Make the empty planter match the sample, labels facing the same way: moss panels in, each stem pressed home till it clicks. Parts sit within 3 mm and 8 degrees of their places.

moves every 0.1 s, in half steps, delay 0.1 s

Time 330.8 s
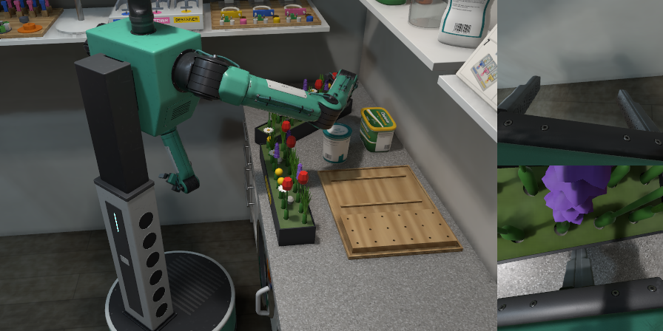C535 R592743709494589544572473564000e559684598 L400840717447544572575565516110e400731702

R457494556503482503500
R456492558503482503500
R454494558504482501500
R450494556504482501500
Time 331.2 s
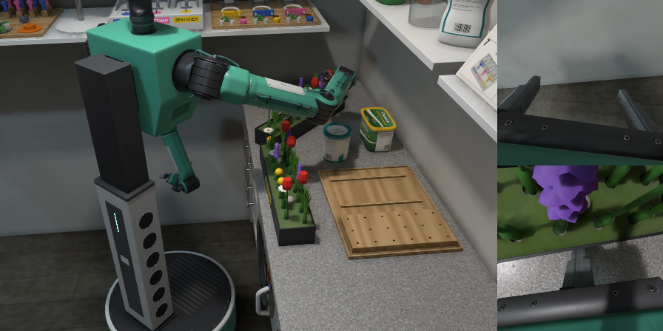C535 R589743717489590543564474572000e557684607 L401841717447544572575565515110e400731702

R446494557505482504500
R448492556503484503500
R449494552503484503500
R446494551503482503500
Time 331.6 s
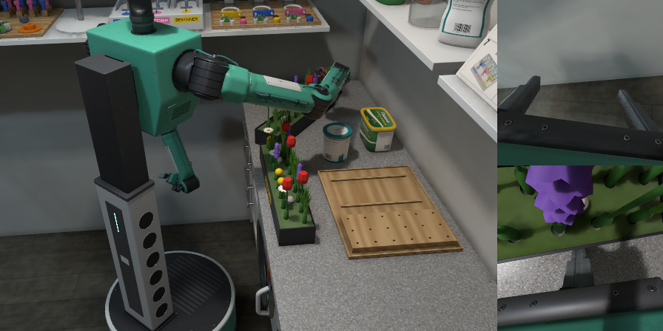C535 R583743726484590541556473579000e554684617 L400841717447544572575565516110e400731702

R444494548503484503500
R450494544503486505500
R456494535503488503500
R464494523
